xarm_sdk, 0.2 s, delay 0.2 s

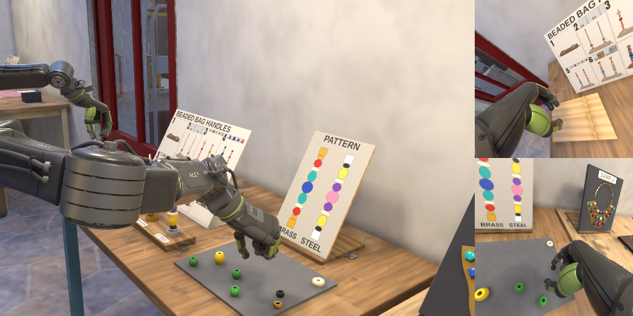R 477 -428 98, 20 23 -95, 74 -68 -1, 19, tips 15 23 124, 15 71 125, 6 43 74, -10 40 66, -21 39 60. L 522 330 208, 1 0 -100, -99 -17 -1, 25, tips 15 -27 125, 23 -67 125, 6 -66 126, -10 -40 66, -21 -39 60. Base. Camera -145 -1018 547, 66 70 -27, 73 -69 2
right.set_servo_cartesian([477.4, -427.6, 98.5, -179.2, -17.6, 47.2])
right.set_gripper_position(167)
right.move_thumb(14.9, 23.0, 124.0)
right.move_index(15.3, 70.7, 125.4)
right.move_middle(6.4, 43.0, 73.6)
right.move_ring(-10.0, 39.9, 66.2)
right.move_little(-21.0, 38.9, 59.8)
left.set_servo_cartesian([521.6, 330.1, 208.2, -179.5, -0.2, -80.2])
left.set_gripper_position(217)
left.move_thumb(14.6, -27.1, 124.6)
left.move_index(23.4, -66.7, 125.2)
left.move_middle(6.0, -66.4, 125.6)
left.move_ring(-9.7, -40.0, 65.9)
left.move_little(-21.4, -39.4, 59.8)
base.move(0.0, 0.0, 0.0)

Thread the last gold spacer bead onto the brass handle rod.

right.set_servo_cartesian([459.4, -503.4, 66.8, -179.7, -18.0, 47.3])
right.set_gripper_position(166)
right.move_thumb(15.1, 22.8, 124.0)
right.move_index(15.2, 70.5, 125.4)
right.move_middle(6.4, 43.1, 73.2)
right.move_ring(-10.0, 40.0, 66.3)
right.move_little(-20.7, 38.8, 59.8)
left.set_servo_cartesian([521.8, 330.0, 207.8, -179.5, -0.2, -80.2])
left.set_gripper_position(218)
left.move_thumb(14.7, -27.1, 124.6)
left.move_index(23.4, -66.8, 125.2)
left.move_middle(6.0, -67.5, 124.9)
left.move_ring(-9.8, -39.9, 65.9)
left.move_little(-20.8, -39.5, 59.0)
base.move(-0.1, -0.2, 0.0)
